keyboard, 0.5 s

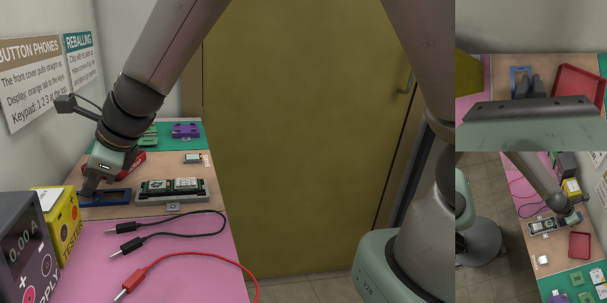R -250 284 454, -54 84 9, -16 -21 96, 13. Camera 302, 1 41 91, 100 -3 0

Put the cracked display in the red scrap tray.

> d2 r22
